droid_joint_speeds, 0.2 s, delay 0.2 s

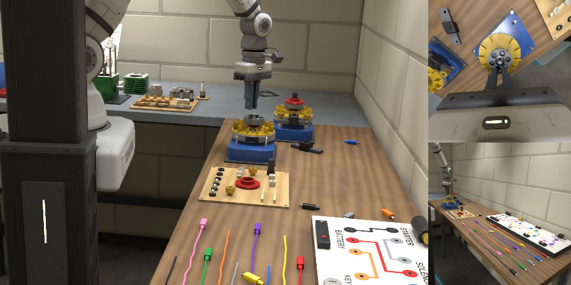R joints 56 32 106 0 41 78, 350 -429 132, -1 0 -100, -72 69 1, 11. Torso joints 548. Base. Camera -1195 -299 473, 96 -2 -28, -1 -100 4

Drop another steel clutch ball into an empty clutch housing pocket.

[0.00, 0.02, 0.00, 0.00, -0.02, 0.00, 0.92, 0.000, 0.000, 0.000, 0.00]
